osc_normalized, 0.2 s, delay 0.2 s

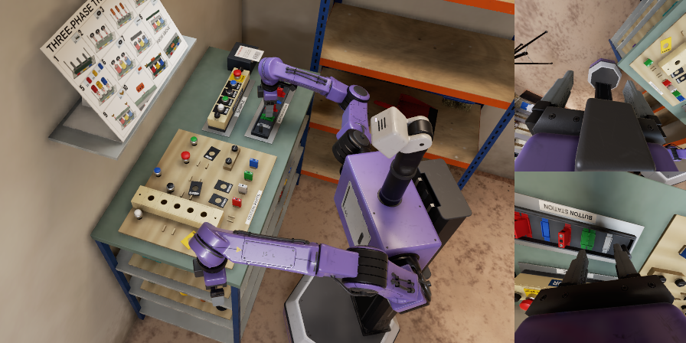R 266 -615 96, 0 -1 -100, 10 99 -1, 48. L 564 161 320, 0 0 -100, 0 -100 0, 94. Base. Camera 568 611 1397, -13 -58 -81, -98 18 3

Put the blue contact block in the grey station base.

[0.136, 0.298, -0.017, -0.001, -0.004, 0.440, -0.02, 0.000, 0.000, 0.000, 0.000, 0.000, 0.000, -1.00, 0.000, 0.000, 0.000]
